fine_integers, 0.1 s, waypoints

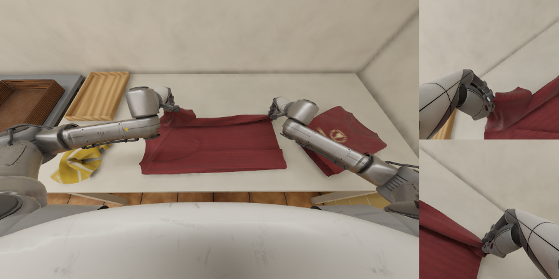R 610 -317 73, 16 0 -99, 99 0 16, 0, tips 17 40 136, 25 55 136, 7 56 136, -11 51 131. L 558 171 177, 16 0 -99, -99 -1 -16, 0, tips 18 -46 132, 25 -62 135, 6 -61 134, -11 -58 131. Base. Head 0 60. Camera 121 0 675, 49 0 -87, 0 -100 0
60966,-31652,7328,21355,21407,1709,0,1666,3995,13567,2468,5483,13590,667,5627,13560,-1130,5135,13134,55840,17123,17655,-21485,21338,-1736,0,1808,-4649,13188,2490,-6230,13491,599,-6062,13424,-1115,-5763,13109,0,0,0,10,10522

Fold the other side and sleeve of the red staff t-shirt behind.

59780,-31714,6965,21244,21294,1949,0,1962,6565,12549,2174,4161,13073,579,5023,13224,-1131,5129,13135,51830,16940,16538,-21788,21684,-996,5,1906,-5841,12691,2331,-5254,13112,587,-5653,13236,-1116,-5758,13111,-49,-1,0,-147,10488
